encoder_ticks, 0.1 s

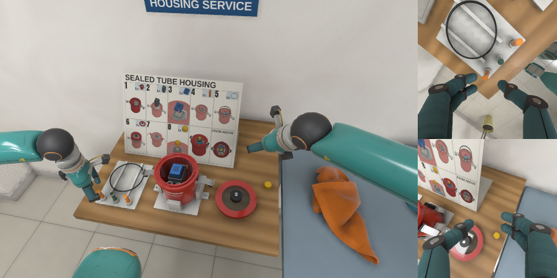R joints 110 91 -102 115 -92 42 -63, 527 -287 192, 53 23 -81, 40 -92 0, 47, tips 0 -33 146, 12 32 146, -12 31 146. L joints 82 68 -71 123 -98 85 -73, 402 207 83, 10 6 -99, -83 -55 -11, 35, tips 0 27 146, 12 -26 147, -12 -26 147. Torso joints 474. Base. Camera 77 -198 702, 67 10 -74, 12 -99 -3
3299,3086,889,3360,1003,2529,1335,47,0,-33,146,12,32,146,-12,31,146,2980,2825,1236,3450,930,3017,1216,35,0,27,146,12,-26,147,-12,-26,147,474,0,0,2048

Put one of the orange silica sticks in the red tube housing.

3299,3086,889,3360,1003,2529,1336,48,0,-33,146,12,32,146,-12,32,146,2967,2818,1229,3441,912,3007,1213,28,0,22,146,12,-21,147,-12,-20,147,474,0,0,2048
